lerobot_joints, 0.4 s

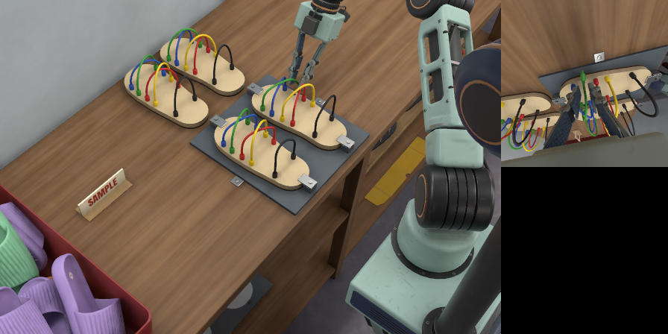R joints 54 62 31 65 -6 74 -123, 528 -263 75, -1 45 -89, -100 -3 0, 20. Torso joints 353. Base. Camera -82 661 1191, 38 -46 -80, -77 -64 0
{"j1.pos": 53.9, "j2.pos": 62.1, "j3.pos": 31.4, "j4.pos": 65.3, "j5.pos": -6.1, "j6.pos": 73.6, "j7.pos": -123.2, "grip.pos": 15, "t1.pos": 352.5, "forward.pos": 0.0, "left.pos": 0.0, "turn_left.pos": 0.0}

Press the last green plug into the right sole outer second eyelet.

{"j1.pos": 51.5, "j2.pos": 55.7, "j3.pos": 29.0, "j4.pos": 68.9, "j5.pos": -8.3, "j6.pos": 71.8, "j7.pos": -117.5, "grip.pos": 15, "t1.pos": 352.7, "forward.pos": 0.0, "left.pos": -0.1, "turn_left.pos": 0.0}
